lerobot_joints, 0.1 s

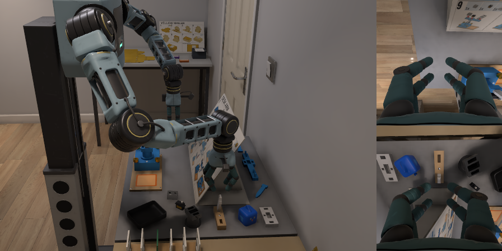R joints 21 35 -43 89 -140 84 34, 438 -223 920, 0 0 -100, -100 1 0, 29, tips 19 -23 131, 19 23 131, -19 23 131, -19 -23 131. L joints 49 68 -97 119 -130 60 -27, 301 260 930, 0 -1 -100, 0 -100 1, 22, tips 18 19 131, 19 -19 131, -19 -19 131, -19 19 131. Torso joints 917. Base. Camera 258 -1142 1572, 7 90 -43, 100 -7 2
{"right_j1.pos": 21.5, "right_j2.pos": 34.6, "right_j3.pos": -42.9, "right_j4.pos": 89.3, "right_j5.pos": -140.4, "right_j6.pos": 83.9, "right_j7.pos": 34.1, "right_grip.pos": 26, "right_thumb_x.pos": 18.6, "right_thumb_y.pos": -22.7, "right_thumb_z.pos": 130.8, "right_index_x.pos": 18.6, "right_index_y.pos": 22.7, "right_index_z.pos": 130.7, "right_middle_x.pos": -18.6, "right_middle_y.pos": 23.0, "right_middle_z.pos": 131.0, "right_ring_x.pos": -18.6, "right_ring_y.pos": -22.5, "right_ring_z.pos": 131.1, "left_j1.pos": 48.5, "left_j2.pos": 67.9, "left_j3.pos": -97.4, "left_j4.pos": 119.1, "left_j5.pos": -130.3, "left_j6.pos": 59.9, "left_j7.pos": -26.5, "left_grip.pos": 20, "left_thumb_x.pos": 18.3, "left_thumb_y.pos": 19.2, "left_thumb_z.pos": 130.9, "left_index_x.pos": 18.6, "left_index_y.pos": -19.3, "left_index_z.pos": 131.1, "left_middle_x.pos": -18.6, "left_middle_y.pos": -18.7, "left_middle_z.pos": 130.9, "left_ring_x.pos": -18.6, "left_ring_y.pos": 18.7, "left_ring_z.pos": 131.3, "t1.pos": 917.4, "forward.pos": 0.0, "left.pos": 0.0, "turn_left.pos": 0.0}

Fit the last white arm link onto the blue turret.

{"right_j1.pos": 21.3, "right_j2.pos": 34.1, "right_j3.pos": -43.3, "right_j4.pos": 87.7, "right_j5.pos": -140.7, "right_j6.pos": 82.6, "right_j7.pos": 33.6, "right_grip.pos": 22, "right_thumb_x.pos": 18.6, "right_thumb_y.pos": -18.7, "right_thumb_z.pos": 130.8, "right_index_x.pos": 18.6, "right_index_y.pos": 18.7, "right_index_z.pos": 130.7, "right_middle_x.pos": -18.6, "right_middle_y.pos": 18.0, "right_middle_z.pos": 131.1, "right_ring_x.pos": -18.6, "right_ring_y.pos": -17.5, "right_ring_z.pos": 131.1, "left_j1.pos": 48.5, "left_j2.pos": 67.9, "left_j3.pos": -97.4, "left_j4.pos": 119.1, "left_j5.pos": -130.3, "left_j6.pos": 59.9, "left_j7.pos": -26.5, "left_grip.pos": 20, "left_thumb_x.pos": 18.3, "left_thumb_y.pos": 19.4, "left_thumb_z.pos": 130.9, "left_index_x.pos": 18.6, "left_index_y.pos": -19.4, "left_index_z.pos": 130.9, "left_middle_x.pos": -18.6, "left_middle_y.pos": -18.5, "left_middle_z.pos": 131.2, "left_ring_x.pos": -18.6, "left_ring_y.pos": 19.0, "left_ring_z.pos": 131.4, "t1.pos": 917.4, "forward.pos": -0.1, "left.pos": 0.0, "turn_left.pos": 0.0}
